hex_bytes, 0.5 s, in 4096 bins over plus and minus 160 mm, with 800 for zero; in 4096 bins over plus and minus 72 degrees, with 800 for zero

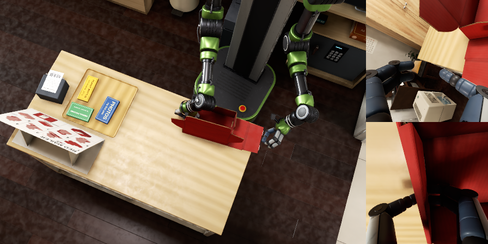R 46 1757 617, -3 99 -10, 95 -1 -30, 4, tips 0 -14 126, 12 7 128, -12 7 129. L 393 1628 454, -71 34 -61, -8 83 55, 45, tips 0 31 130, 12 -30 131, -12 -30 131. Base. Camera 2548, 1 95 32, 100 -1 0

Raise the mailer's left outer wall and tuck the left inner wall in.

7F67DA7ED738811816FFF80080080080080080080080080088AAA37C3656AE7C13A54800800800800800800800800800800800800
